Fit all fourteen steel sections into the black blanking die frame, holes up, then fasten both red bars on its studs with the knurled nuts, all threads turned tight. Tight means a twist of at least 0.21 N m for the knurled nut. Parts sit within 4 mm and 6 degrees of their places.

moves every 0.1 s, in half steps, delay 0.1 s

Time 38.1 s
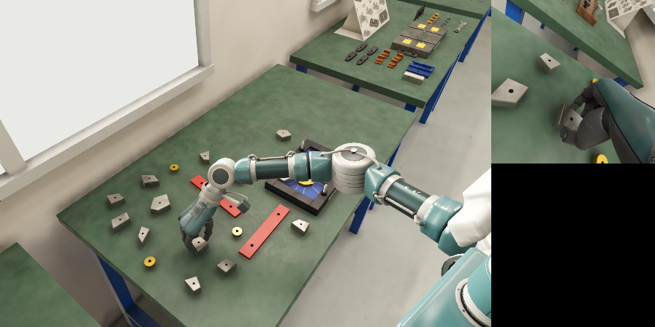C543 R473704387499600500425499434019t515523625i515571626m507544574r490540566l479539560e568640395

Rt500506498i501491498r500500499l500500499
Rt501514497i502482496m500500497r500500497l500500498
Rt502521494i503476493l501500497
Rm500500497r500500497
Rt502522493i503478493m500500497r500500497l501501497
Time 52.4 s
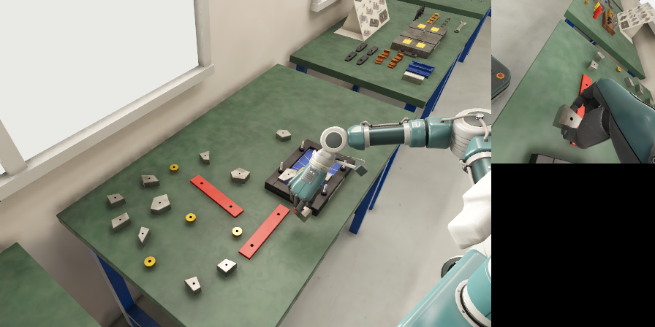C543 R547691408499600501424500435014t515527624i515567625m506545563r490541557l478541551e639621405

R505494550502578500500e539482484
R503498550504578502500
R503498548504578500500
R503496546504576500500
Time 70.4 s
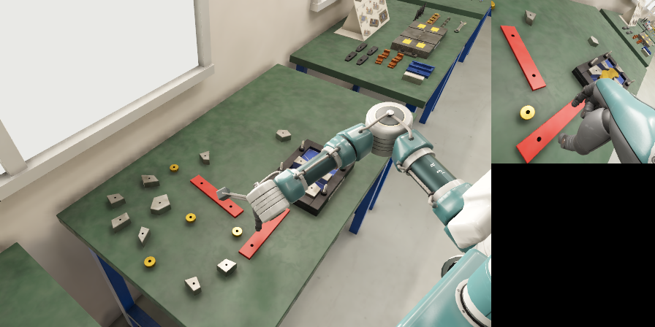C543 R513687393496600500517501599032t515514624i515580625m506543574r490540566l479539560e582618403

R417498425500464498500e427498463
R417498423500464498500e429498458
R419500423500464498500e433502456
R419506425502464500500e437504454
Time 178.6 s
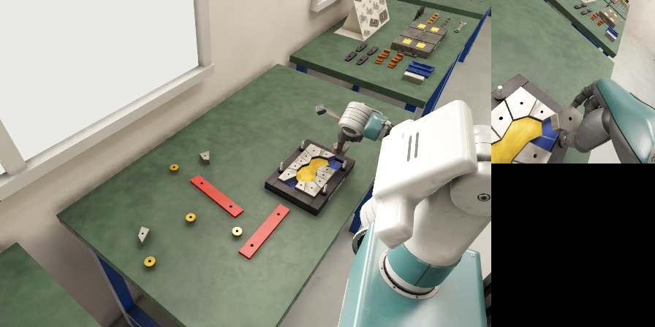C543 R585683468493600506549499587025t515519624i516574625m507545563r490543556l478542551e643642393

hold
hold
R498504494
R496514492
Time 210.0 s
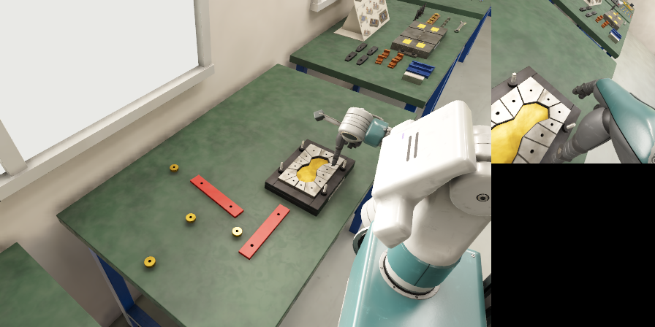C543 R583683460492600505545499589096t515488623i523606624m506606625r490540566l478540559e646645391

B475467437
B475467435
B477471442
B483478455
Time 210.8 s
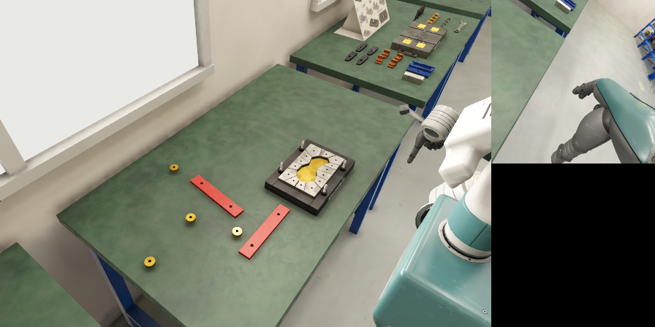C543 R646683462493600507567499574096t515488623i523606624m506606625r490540566l478540559e688645378

hold
hold
R502500500
hold
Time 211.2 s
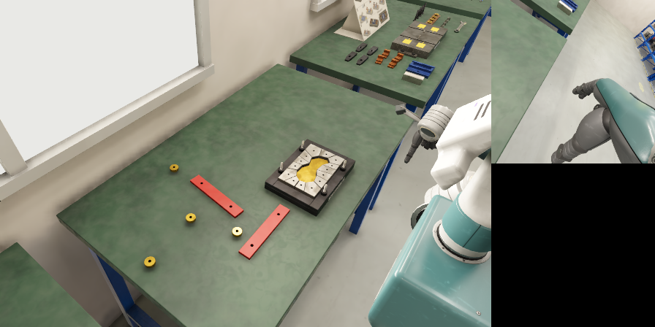C543 R644683462494600507566499575096t515488623i523606624m506606625r490540566l478540559e687645379

hold
hold
R490500499500498500500t500504501i500495501m500495500
R478500499500494500500t500510501i500490501m500489500
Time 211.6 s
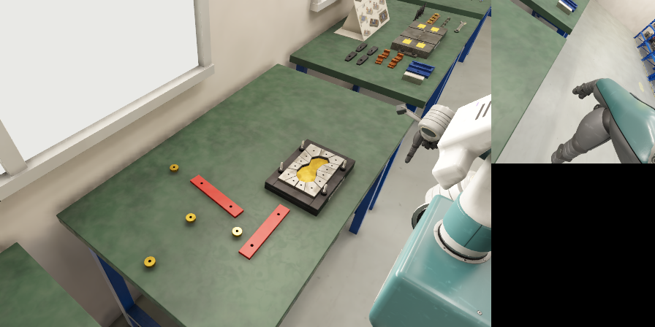C543 R644683462494600507566499575096t515488623i523605624m506606625r490540566l478540559e687645379

R456500499500486500500t500513501i500488501m500488500
R436498498500480498500t500513500i500489500m500488500
R418498495500476498500t500512500i500489500m500488500
R407500494498472498500t500511500i500489500m500488500e483492551
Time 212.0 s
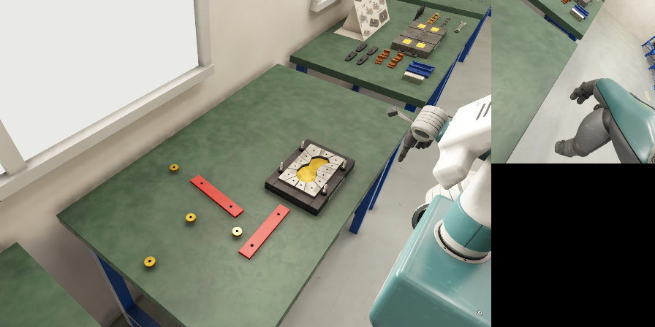C543 R635683462494600506558499581071t515504624i523590626m506591625r490540566l478540559e686644383

R403500490498470498500t500506500i500496500m500495500e483492551
R403500488500468498500t500504500i500496500m500496500e479488553
R405498484500468500500t500504500i500498500
R407498482500468500500t500501500
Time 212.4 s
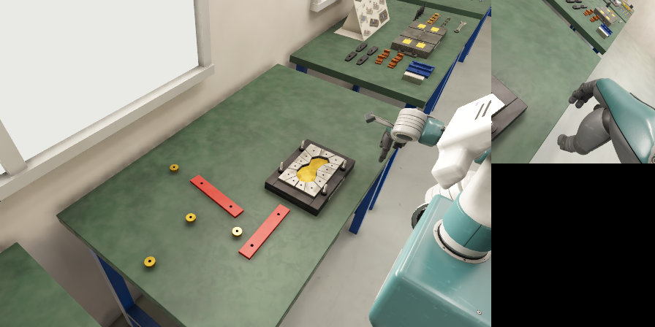C543 R615683460494600504539498592054t515512624i523582626m506582625r490540566l478540559e682641394

R406500478498470500500t500505500i500498500m500497500
R408500476500470498500t500499500i501500500m501500500
R410500474500468498500
R412498471500468498500
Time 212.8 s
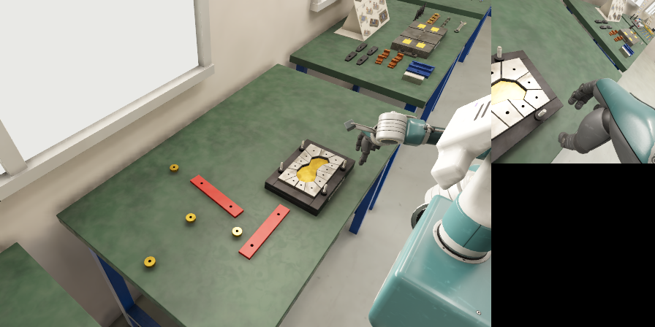C543 R596683456494600503518498598050t515515624i524580626m506580625r490540566l478540559e676636406

R414498467500468500500
R416498463500470500500
R417500461500470500500
R417500459500468498500
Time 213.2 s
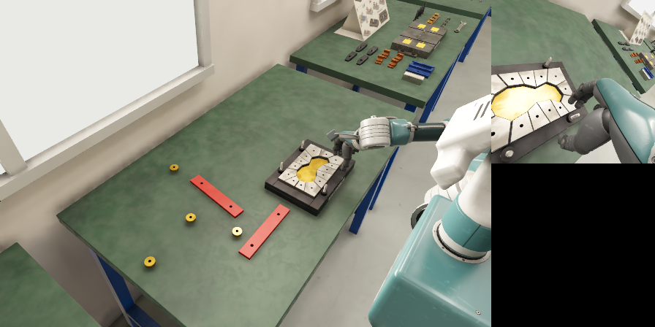C543 R578683449495600502495498600053t515513624i524581626m507581625r490540566l478540559e667630418

R419500455500468498500
R421498453500470500500
R423498451500470500500e436470540
R424498447500468498500e430464536
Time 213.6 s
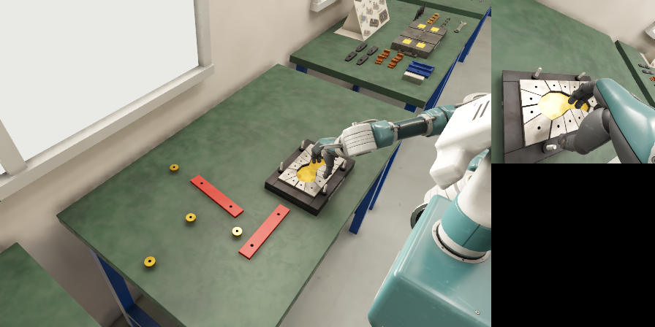C543 R562683440496600501473498596053t515513624i524581626m507581625r490540566l478540559e653624428

R424498445500468500500
R426498443502468500500
R430502438500470500500
R430506434500470498500
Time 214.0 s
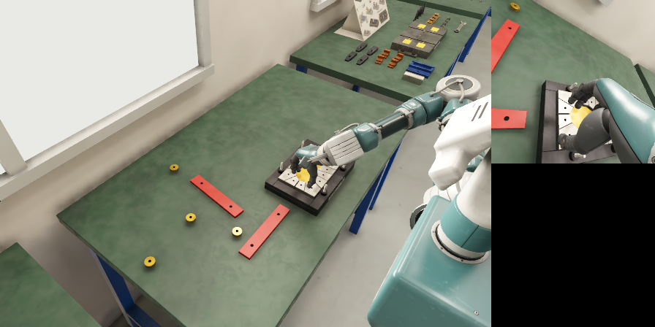C543 R546683429497600501452498588053t515513624i524581626m507581625r490540566l478540559e637617436

R432516432500468498500
R431528430502468500500e405494516
R435544428502470500500e399504512
R437552428502470500500e396510507
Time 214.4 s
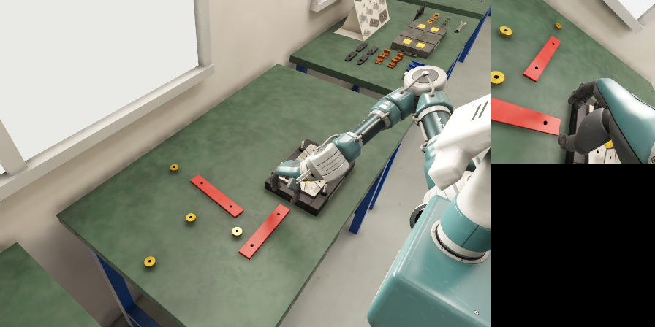C543 R532687416498600501434498575053t515513624i524581626m507581625r490540566l478540559e617614441

R446550431500472500500
R454542443500478500500
R469528458500484502500
R482518473500490502500
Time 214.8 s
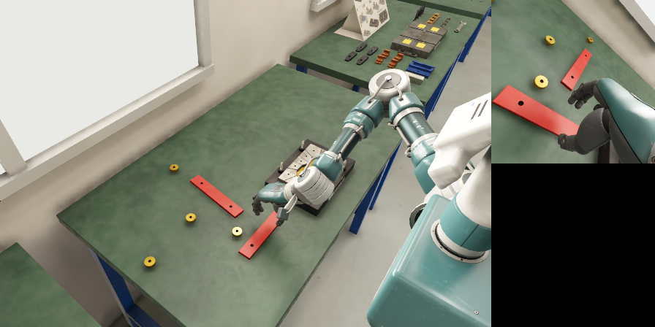C543 R521697403499600501421499562053t515513624i524581626m507581625r490540566l478540559e597617441

R493508484
hold
hold
hold
R504506500
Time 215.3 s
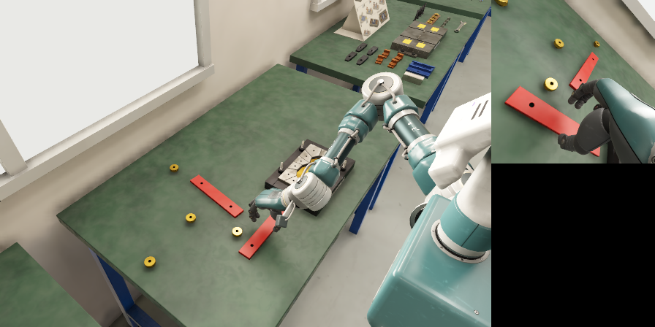C543 R520699400498600501420498559053t515513624i524581626m507581625r490540566l478540559e593619441

R506516502
R504530502e496514498
R502536500
R502532496
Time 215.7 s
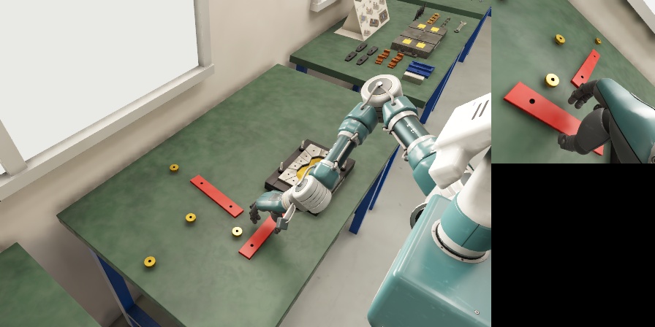C543 R520704401498600501420498560053t515513624i524581626m507581625r490540566l478540559e593620441

R502524496
hold
R500504498
hold
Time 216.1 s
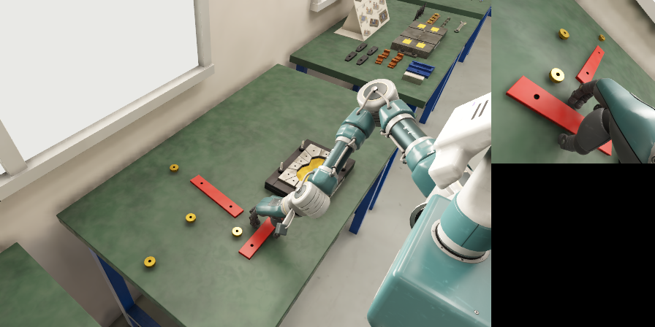C543 R521708401498600501420498560053t515513624i524581626m507581625r490540566l478540559e592624441

Rt500505500i500495500m500495500
hold
Ri499494500m500495500
Rt500505500i499494500m500495500
Ri500494500m500495500
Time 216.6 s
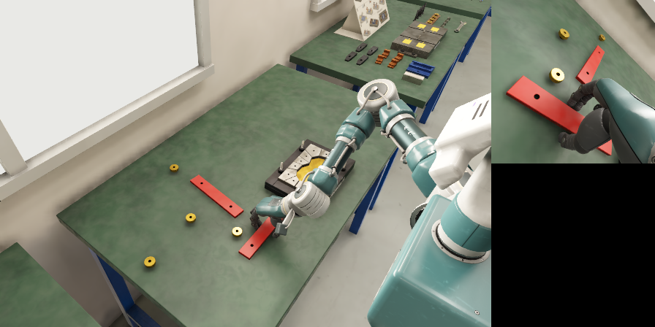C543 R521708401499600501420498559044t515515624i524575626m507575625r490540566l478540559e592624441

Rt500505500i500497500m500495500
Rt500505500i500500499m499500500
Rt500505500
Rt500506500
Rt500506500
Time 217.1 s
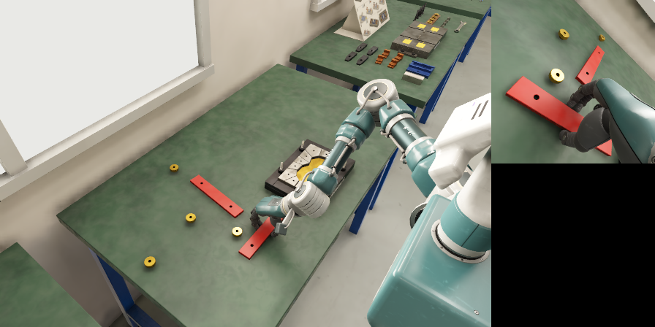C543 R520708401498600501420498559038t515520625i524573625m506573626r490540566l478540559e592624441

Rt500506500i500501501
Rt500506500
Rt501507499i500498500m500496499
Rt502519495i499491498m500490497r500501498l501500498
Rt503529490i499486496m500485495r500500497
Rt503532488i498485496m500484494r500500497l501500497
Rt503532488i498485496m500483494r500500497
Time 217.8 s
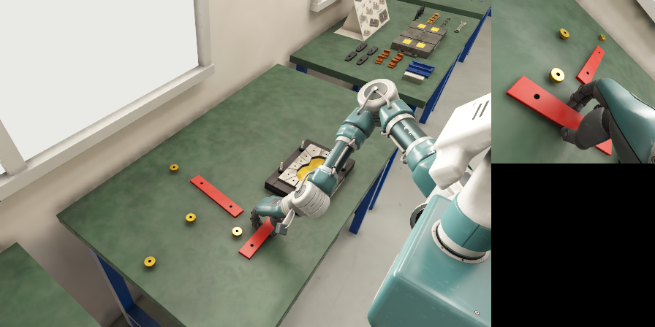C543 R521708401499600500420499559032t515525625i524572625m506572625r490540564l479540558e592624441

Rr500500497l501500498
Rr500500497l500500498
Rr500500497l500500498
hold
R500494500r500501497l500501498
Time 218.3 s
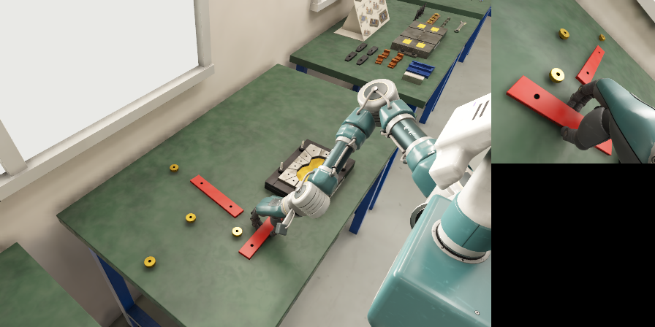C543 R521708401499600500420499559032t515525624i523572625m507572625r490540559l479540554e592624441

R500486500
R502466502
R508442503r500501499l500501498e526460502
R523424515
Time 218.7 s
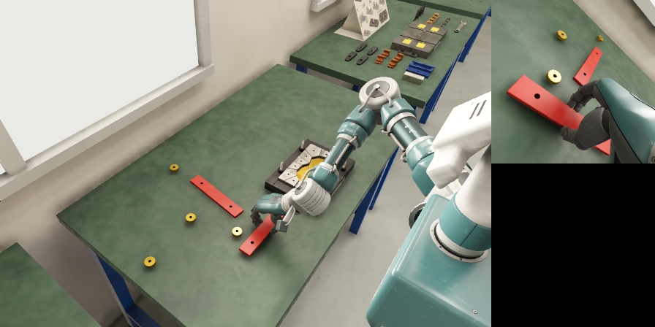C543 R521704402499600501420498560032t515525624i523572625m507572625r490541557l478541552e593622441

R540414528
R559418542r499501499
R571434552
R578458555
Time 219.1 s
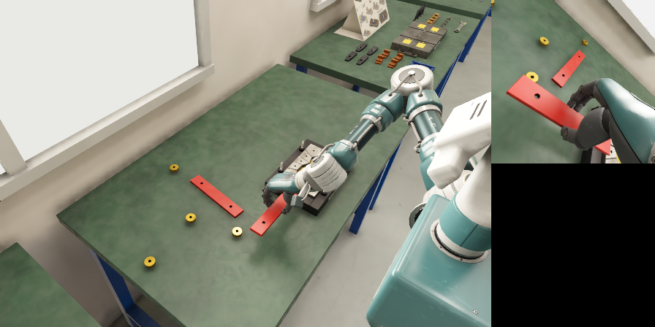C543 R530688409498600501420498559032t515525624i523572625m507572625r490542556l478542551e610614441

R578478557
R578490559
R580494559
R580496559
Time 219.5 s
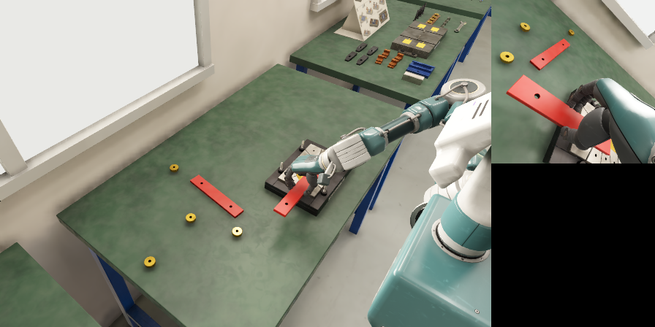C543 R547685422498600501420498559032t515525624i523572625m507572625r490542556l478542551e641618435

R580496557
R578496559
R578496557
R576496555
